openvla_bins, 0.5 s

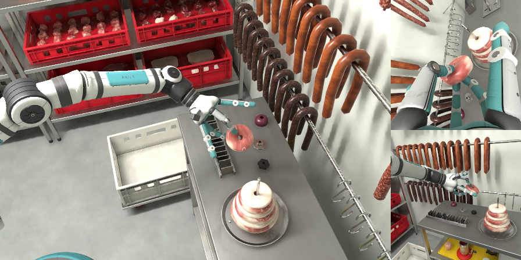R 113 5 1152, 77 63 4, -15 13 98, 22, tips 0 -18 146, 100 -33 140, 10 16 146, -10 16 145, -100 -32 140. Base. Camera 1163, -6 -64 -77

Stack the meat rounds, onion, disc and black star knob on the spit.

158 188 61 46 144 113 11 128 128 128 128 128 128 129 128 129 128 127 128 133 130 130 128 128 128
